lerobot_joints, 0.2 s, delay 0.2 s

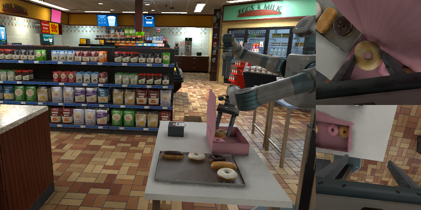R joints 108 64 -79 123 -68 108 -117, 447 -345 414, 0 0 -100, 0 -100 0, 128. L joints 75 19 -94 116 61 -102 137, 525 64 116, 23 20 -95, 66 -75 0, 80. Torso joints 776. Base. Camera 830 1578 630, 5 -97 -23, -100 -6 2
{"right_j1.pos": 107.6, "right_j2.pos": 64.5, "right_j3.pos": -79.2, "right_j4.pos": 123.4, "right_j5.pos": -68.2, "right_j6.pos": 107.6, "right_j7.pos": -117.0, "right_grip.pos": 100, "left_j1.pos": 75.2, "left_j2.pos": 19.3, "left_j3.pos": -93.9, "left_j4.pos": 115.6, "left_j5.pos": 61.1, "left_j6.pos": -101.6, "left_j7.pos": 137.4, "left_grip.pos": 63, "t1.pos": 776.2, "forward.pos": 0.0, "left.pos": 0.0, "turn_left.pos": 0.0}

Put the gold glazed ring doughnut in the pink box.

{"right_j1.pos": 107.6, "right_j2.pos": 64.5, "right_j3.pos": -79.2, "right_j4.pos": 123.4, "right_j5.pos": -68.3, "right_j6.pos": 107.6, "right_j7.pos": -117.0, "right_grip.pos": 100, "left_j1.pos": 72.5, "left_j2.pos": 19.1, "left_j3.pos": -95.7, "left_j4.pos": 113.7, "left_j5.pos": 57.8, "left_j6.pos": -99.8, "left_j7.pos": 137.2, "left_grip.pos": 62, "t1.pos": 776.1, "forward.pos": 0.1, "left.pos": 0.0, "turn_left.pos": 0.0}
